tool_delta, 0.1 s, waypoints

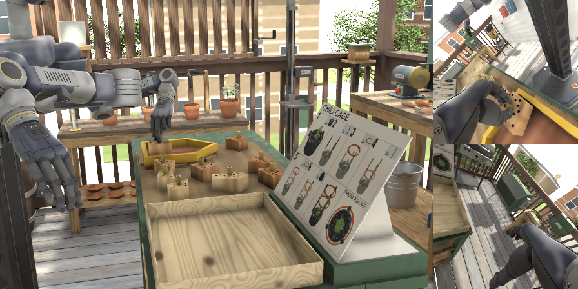R -299 310 794, 3 100 -4, 75 -5 -66, 96, tips 15 -12 123, 21 106 124, 4 106 125, -13 107 122, -28 104 102. L -231 437 1704, -2 100 -7, 18 7 98, 8, tips 15 -36 124, 24 -59 125, 7 -59 126, -10 -43 56, -22 -42 51. Base. Camera 559, -1 27 96, 100 3 0

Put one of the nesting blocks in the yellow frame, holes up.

R500501500 L502496519500500500492t500488496i499505499m500507497r500500500l500500500 B500500500
